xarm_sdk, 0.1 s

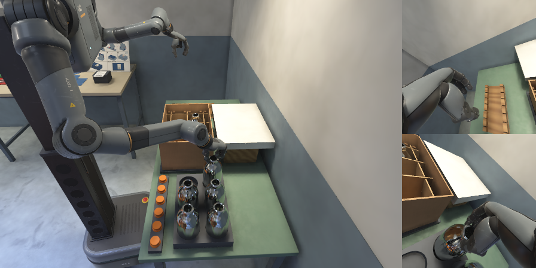R 527 -225 199, 0 0 -100, 93 36 0, 31, tips 17 21 123, 25 68 125, 6 69 125, -13 41 59. L 479 400 452, 1 0 -100, -90 -43 -1, 44, tips 17 -16 124, 26 -77 124, 6 -77 125, -13 -40 66. Base. Camera 332 -850 832, 17 77 -61, 98 -21 1
right.set_servo_cartesian([527.4, -224.7, 199.3, 180.0, -0.1, 111.2])
right.set_gripper_position(277)
right.move_thumb(16.7, 21.1, 123.5)
right.move_index(25.5, 68.5, 124.8)
right.move_middle(5.6, 69.2, 124.9)
right.move_ring(-13.3, 40.8, 58.6)
left.set_servo_cartesian([479.4, 400.0, 452.1, -179.7, 0.0, -64.6])
left.set_gripper_position(391)
left.move_thumb(16.8, -16.4, 123.6)
left.move_index(26.3, -76.9, 124.5)
left.move_middle(5.6, -77.3, 124.6)
left.move_ring(-13.1, -39.8, 66.3)
base.move(0.0, 0.0, 0.0)

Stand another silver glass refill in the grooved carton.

right.set_servo_cartesian([528.0, -223.8, 248.2, 180.0, -0.2, 111.2])
right.set_gripper_position(141)
right.move_thumb(18.7, 44.1, 117.4)
right.move_index(24.5, 57.5, 121.8)
right.move_middle(5.6, 57.2, 120.9)
right.move_ring(-13.3, 41.5, 57.1)
left.set_servo_cartesian([478.8, 400.2, 452.4, -179.6, 0.0, -64.6])
left.set_gripper_position(396)
left.move_thumb(16.8, -16.5, 123.6)
left.move_index(26.7, -76.9, 124.5)
left.move_middle(5.6, -78.2, 124.4)
left.move_ring(-13.2, -39.9, 66.1)
base.move(-0.2, 0.0, 0.0)
